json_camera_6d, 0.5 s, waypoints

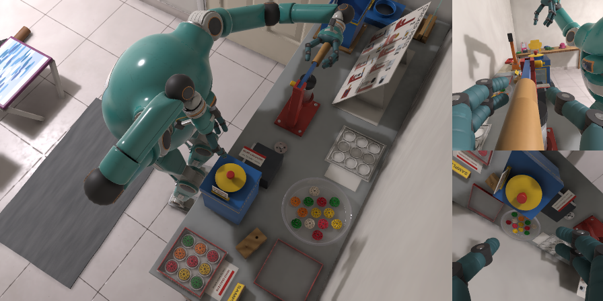R -12 -27 1189, 42 52 74, -8 -79 60, 70, tips 0 -44 146, 12 43 146, -12 43 146. L 316 -315 1462, -51 79 -34, -84 -37 39, 46, tips 0 32 145, 12 -31 147, -12 -31 146. Base. Camera 1440, -2 -44 -90
{"right": {"position": [-0.012, -0.027, 1.189], "rotation": [-0.903, 0.312, 0.296, -0.077, -0.795, 0.602], "gripper": 0.070, "thumb": [0.000, -0.044, 0.146], "index": [0.012, 0.043, 0.146], "middle": [-0.012, 0.043, 0.146]}, "left": {"position": [0.316, -0.315, 1.462], "rotation": [-0.180, -0.481, -0.858, -0.843, -0.374, 0.386], "gripper": 0.046, "thumb": [0.000, 0.032, 0.145], "index": [0.012, -0.031, 0.147], "middle": [-0.012, -0.031, 0.146]}, "base": [0.000, 0.000, 0.000]}

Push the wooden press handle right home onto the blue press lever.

{"right": {"position": [-0.012, -0.028, 1.189], "rotation": [-0.903, 0.312, 0.296, -0.077, -0.795, 0.602], "gripper": 0.070, "thumb": [0.000, -0.044, 0.146], "index": [0.012, 0.042, 0.147], "middle": [-0.012, 0.042, 0.147]}, "left": {"position": [0.320, -0.367, 1.411], "rotation": [-0.181, -0.480, -0.858, -0.843, -0.373, 0.387], "gripper": 0.046, "thumb": [0.000, 0.032, 0.146], "index": [0.012, -0.031, 0.147], "middle": [-0.012, -0.031, 0.146]}, "base": [0.000, 0.000, 0.000]}
